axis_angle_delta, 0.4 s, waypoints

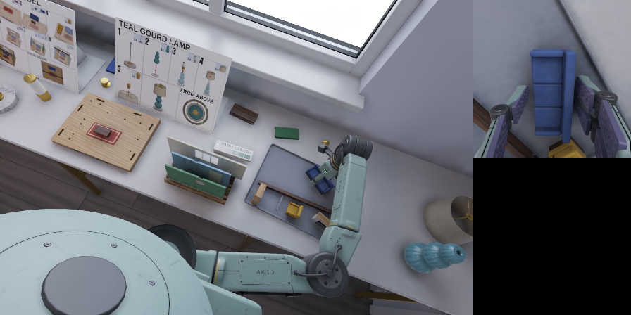R 688 -364 32, 0 0 -100, 78 -63 0, 58. Base. Camera 211 -86 911, 44 4 -90, 34 -93 12

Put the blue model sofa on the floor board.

position: 0.0 0.0 0.0; rotation: -0.03 0.01 1.00 0.5; gripper: 3.5
